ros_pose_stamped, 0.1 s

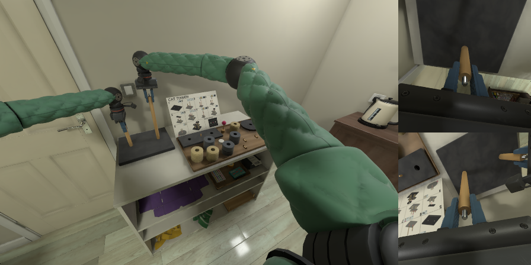R 964 -52 1173, 0 0 -100, 11 99 0, 21. L 950 128 1019, 0 0 -100, -100 2 0, 20. Base. Head -22 34. Camera 150 -32 1467, 76 -31 -57, -38 -93 1
right_pose: {position: {x: 0.9637, y: -0.0515, z: 1.1732}, orientation: {x: -0.054, y: -0.999, z: -0.001, w: 0.001}}
right_gripper: {position: 0.0208}
left_pose: {position: {x: 0.9503, y: 0.1282, z: 1.0185}, orientation: {x: -0.701, y: 0.713, z: 0.002, w: 0.002}}
left_gripper: {position: 0.0204}
base: {forward: 0.0000, left: 0.0000, turn_left: 0.000}
head: {pan: -0.388, tilt: 0.595}

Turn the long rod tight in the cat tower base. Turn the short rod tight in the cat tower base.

right_pose: {position: {x: 0.9636, y: -0.0520, z: 1.1725}, orientation: {x: -0.294, y: -0.956, z: -0.001, w: 0.001}}
right_gripper: {position: 0.0000}
left_pose: {position: {x: 0.9498, y: 0.1274, z: 1.0179}, orientation: {x: -0.504, y: 0.864, z: -0.001, w: -0.003}}
left_gripper: {position: 0.0004}
head: {pan: -0.386, tilt: 0.595}
